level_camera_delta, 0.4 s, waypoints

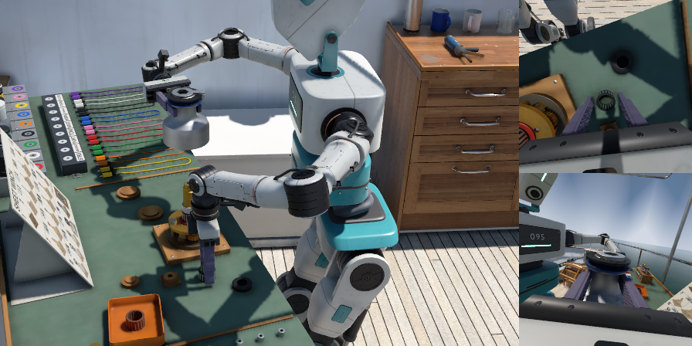R -183 809 1750, 46 2 -89, -89 0 -46, 58. L -108 1093 1415, 1 100 0, 20 -1 -98, 59. Base. Camera 1116, 1 50 87, 100 -2 0

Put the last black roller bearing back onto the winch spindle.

R501497500499500500490 L500502499501500501472 B500500500
